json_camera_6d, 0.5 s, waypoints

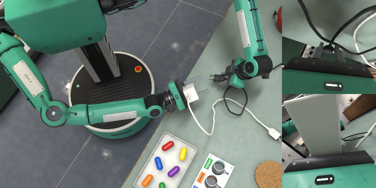R 235 -36 1155, 91 -40 -14, 42 90 15, 48. L 337 -61 1240, -34 17 93, -28 92 -27, 34. Camera 1208, -15 -40 -91
{"right": {"position": [0.235, -0.036, 1.155], "rotation": [-0.065, 0.198, -0.978, 0.418, 0.895, 0.154], "gripper": 0.048}, "left": {"position": [0.337, -0.061, 1.240], "rotation": [0.897, 0.355, 0.261, -0.284, 0.919, -0.275], "gripper": 0.034}}

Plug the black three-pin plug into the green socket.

{"right": {"position": [0.235, -0.036, 1.155], "rotation": [-0.064, 0.196, -0.978, 0.416, 0.896, 0.153], "gripper": 0.038}, "left": {"position": [0.313, -0.063, 1.145], "rotation": [0.865, -0.180, 0.468, 0.203, 0.979, 0.001], "gripper": 0.024}}
